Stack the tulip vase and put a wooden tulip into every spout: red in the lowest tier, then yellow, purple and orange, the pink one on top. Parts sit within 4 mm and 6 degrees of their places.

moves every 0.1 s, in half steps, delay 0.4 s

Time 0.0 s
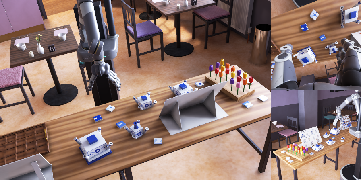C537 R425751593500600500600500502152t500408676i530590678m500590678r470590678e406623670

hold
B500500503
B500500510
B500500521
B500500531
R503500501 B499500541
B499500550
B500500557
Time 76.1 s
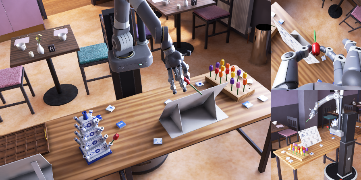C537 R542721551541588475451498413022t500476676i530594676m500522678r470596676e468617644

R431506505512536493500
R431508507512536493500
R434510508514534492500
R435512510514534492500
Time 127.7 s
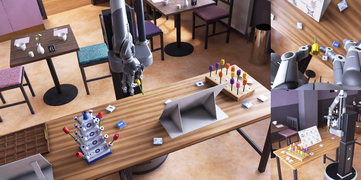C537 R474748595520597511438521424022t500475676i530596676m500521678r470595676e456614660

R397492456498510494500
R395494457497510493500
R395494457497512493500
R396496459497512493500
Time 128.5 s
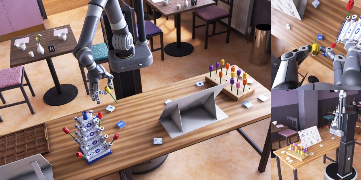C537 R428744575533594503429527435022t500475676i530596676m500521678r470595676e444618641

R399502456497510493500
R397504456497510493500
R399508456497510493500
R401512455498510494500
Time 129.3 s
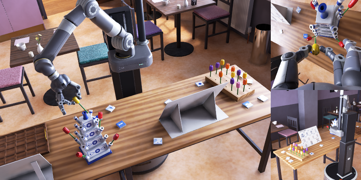C537 R383744556544590494424534445022t500475676i530596676m500521678r470595676e417635619

R472544470
R499538483498502501500
R510520494
R506506500
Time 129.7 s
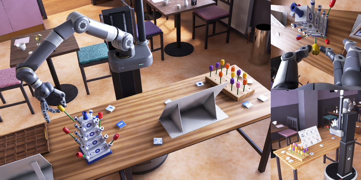C537 R363749546547588491422537449022t500475676i530596676m500521678r470595676e401652610

hold
hold
R511508495499502503500
R521518493498502505500
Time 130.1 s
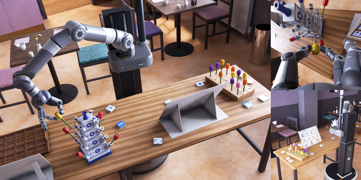C537 R360757541548587491422537450022t500475676i530596676m500521678r470595676e397660606

R524526494
R520528496
R517534495
R519536494
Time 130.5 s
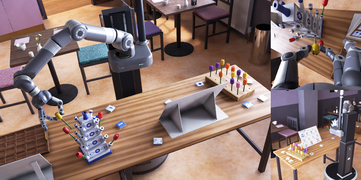C537 R360758541547588489421536450022t500475676i530596676m500521678r470595676e398659606

R522536495
R520530496
R510518498
hold
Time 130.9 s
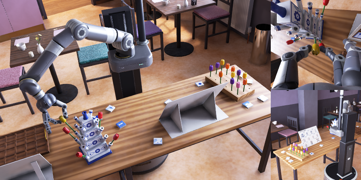C537 R365764540545588489420534450022t500475676i530596676m500521678r470595676e400658605

hold
hold
R502500499t500507498i500499500m500489496
Rt500502499m500496499
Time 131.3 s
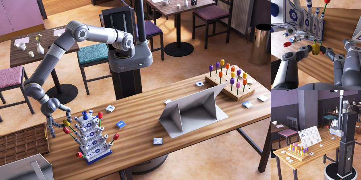C537 R369771539545589489420534450022t500475676i530596676m500521678r470595676e401660603

Rt500499500i500501500m500501500
Rt500498500i500501500m500502500
R500500500t500497500m500503500
R496494502t500495500m500504500
R486474504t500489500i500514492m500511500r500515492
R477456507t500492500i500519489m500509500r500520489
R476448510501500502500i500520488r500520488
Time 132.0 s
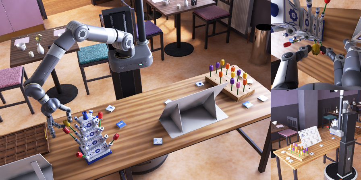C537 R369771539545589489420534450026t500474676i530596676m500523678r470595676e401660603

R487450514i500516489r500516489
R517456525504502500500i500511492r500511491
R550464537505504502500r500508493
R579470543506504504500i500503497
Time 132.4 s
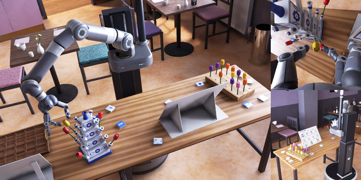C537 R365764540545589489420534450044t500465676i530610668m500532678r470610669e401658605

R594478547508504503500i500503497r500503497
R596486548510504502500r500503497
R588490545510504502500i500504496
R557494528r500503497
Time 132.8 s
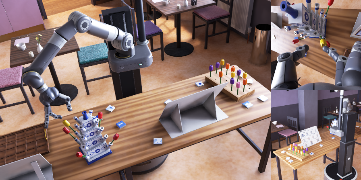C537 R371755546543590490418534453046t500464676i530622659m500534678r470620661e406649609

R521498509503500501500r500503497
Ri500505496r500506494
hold
R506498504i500503497
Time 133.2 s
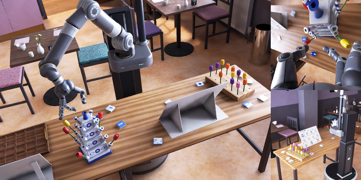C537 R391752556540591493416534458046t500464676i530622660m500534678r470619662e420635617

R543496519504502500500
R580496536508506503500
R601496544509506505500
R602496546509506505500
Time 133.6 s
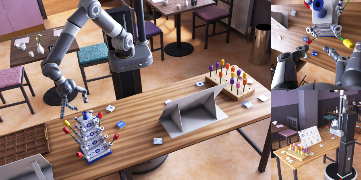C537 R392752556540591494416534458046t500464676i530625657m500534678r470618662e422633617

R597500544509506505500
R598502541509506505500
R600502542510506504500
R600502542510506504500
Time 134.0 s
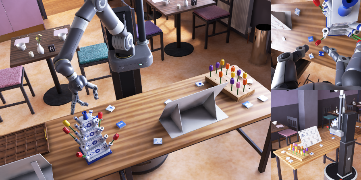C537 R409752564537593497413534463046t500464676i530625656m500534678r470619662e431627623

R599504541510506504500
R601504540510506504500
R601504540510506504500
R599506541510506504500
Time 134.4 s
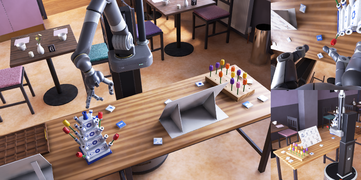C537 R431752574533594501410532470046t500464676i530625656m500534678r470619662e443620634

R599508541510506502500
R599508541510506502500
R599508541510508504500
R601510540509508505500
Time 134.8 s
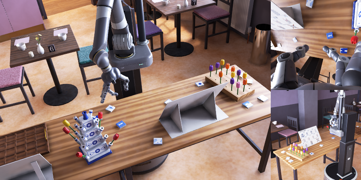C537 R453753583530595506408530477046t500464676i530625656m500534678r470619662e450617643

R601510540509506505500
R599510541510506504500
R599510539510508502500
R600512536510508502500
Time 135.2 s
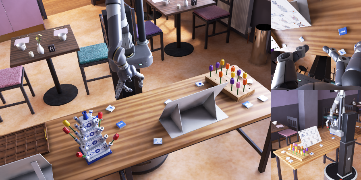C537 R475755592526596512405528485046t500464676i530625656m500534678r470619662e455616649

R600512536510508502500
R601512538510508502500
R601514538510508504500
R600514536510506504500
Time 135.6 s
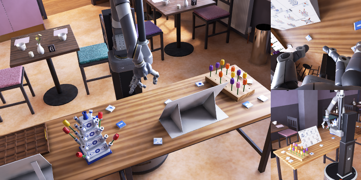C537 R497758601523596518403525492046t500464676i530625656m500534678r470619662e459616649

R601514538510506502500
R601514538510508502500
R600514536510508502500
R600516536510508502500e549526462
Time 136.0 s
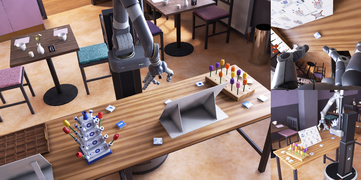C537 R519761609520595524402521499046t500464676i530625656m500534678r470619662e466618642

R600516536510508502500
R600514536510508502500
R600516536508506503500
R600518536508506503500
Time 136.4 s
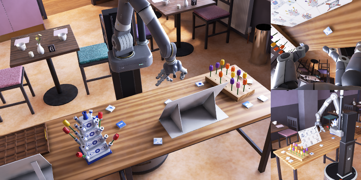C537 R541764618518594530402517506046t500464676i530625656m500534678r470619662e477622634

R600516536510508502500
R600516536510508502500
R600516536510506502500
R600518536507506501500
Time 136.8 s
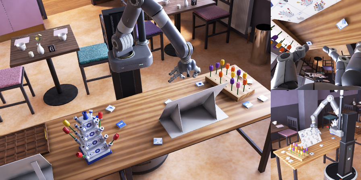C537 R563768626516592535401513512046t500464676i530625656m500534678r470619662e490629628

R598518537507508501500e560550494
R598518537507508501500
R599518534507506501500
R600518536510506502500
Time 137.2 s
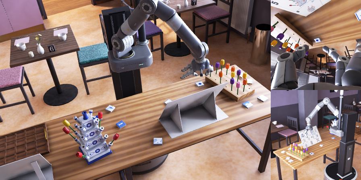C537 R585771635515590541402508518046t500464676i530625656m500534678r470619662e506638626

R600518536508506503500
R597518535507506501500
R599518539506506500500
R598520537506506500500
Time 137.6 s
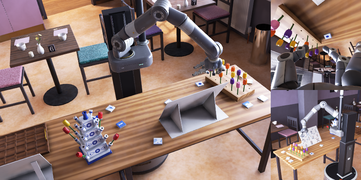C537 R604775642514588545403504522046t500464676i530625656m500534678r470619662e520651626

R595520536
R585520532
R557522522499502498500
R527524508
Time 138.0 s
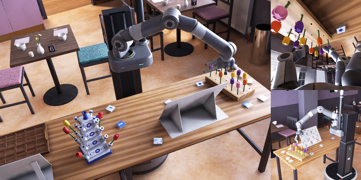C537 R629779653513585550404499526046t500464676i530625656m500534678r470619662e535667631

R511514500
hold
hold
hold
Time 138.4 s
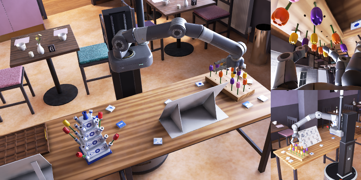C537 R644784659513585551404498527046t500464676i530625656m500534678r470619662e545685638

R499500498
hold
R499504498t500505500m500495500
R499512498501500497500
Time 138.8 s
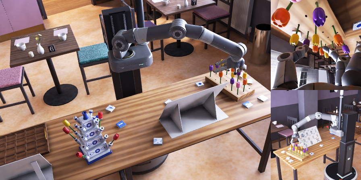C537 R645785659514585551404499528046t500464676i530625656m500534678r470619662e546688638

R499526498t500505500m500495500
R497538499t500505500m500495500
R498536501t500505500m500495500
R500526500t500505500m500495500
R500512500t500505500m500495500
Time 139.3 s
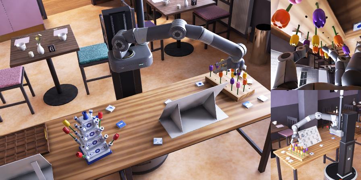C537 R645787659515585551404500528040t500467676i530625656m500530678r470619662e546688637

R499506498t500505500m500495500
Rt500505500m500495500
Rt500502499i500499501m500496498
R498498501t500505498i500495505m500490496r500503497
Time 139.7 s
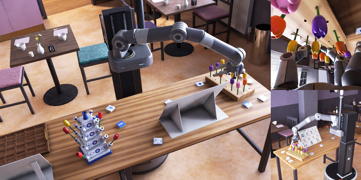C537 R645794659515585551404500528029t500472676i530625656m500525678r470619662e546693637

R498496501t500508497i500493506m500485494r500499501
R500482500t500509497i500493506r500495504
R500462500t500509497i500492506m500485495r500494505
R498444501i500492506r500494505
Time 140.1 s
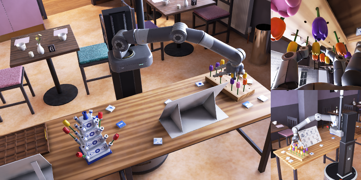C537 R645794658515585551404500528024t500475676i530625656m500523679r470619662e547693637

R497436499i500492506r500495504e485458495
R482444493i500492505r500496503
R455464482498498501500i500492505
R452482483i500492505
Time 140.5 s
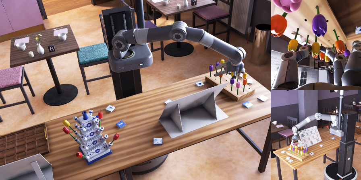C537 R645790658515585551404500528022t500476676i530617663m500521678r470614666e546690637

R475492491i500492504
hold
hold
Ri500495502r500499500
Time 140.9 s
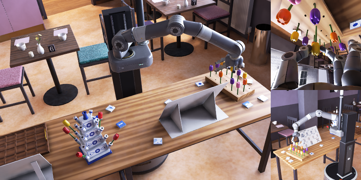C537 R640779657515585551404501528022t500476676i530607670m500521678r470609670e541678635

R475496491499498503500
R436490477497496503500
R407482465496496502500i500498501r500495503
R399480460496494502500r500493504
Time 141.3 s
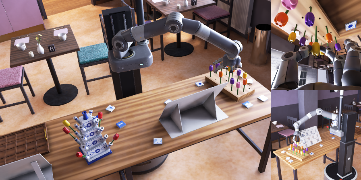C537 R637778656515585551404501527022t500476676i530599674m500521678r470609670e540675634

R399484462495494504500
R402488463495494504500
R399486462495492504500m500486495r500497501e447446481
R397486461495492504500e445450484
